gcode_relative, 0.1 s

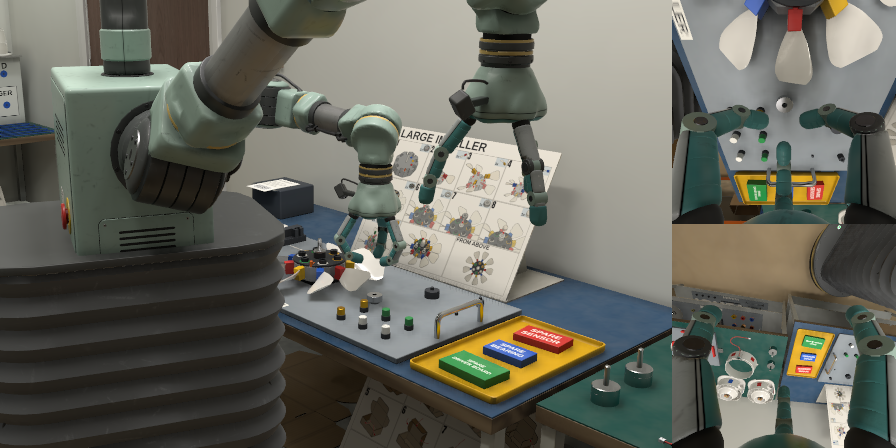R 389 -348 342, 0 0 -100, 0 100 0, 142, tips 0 -82 147, 71 41 147, -71 41 147. L 466 184 90, -1 0 -100, 63 77 0, 38, tips 0 27 133, 23 -14 133, -23 -14 133. Base. Camera -135 -1200 584, 34 90 -27, 93 -36 0

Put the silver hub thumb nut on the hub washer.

T1 G91 G1 X-0.1 Y0.4 Z0.1
T2 G91 G1 X-0.1 Y-0.3 Z-9.3 A0.0 B0.0 C0.0 S37.9
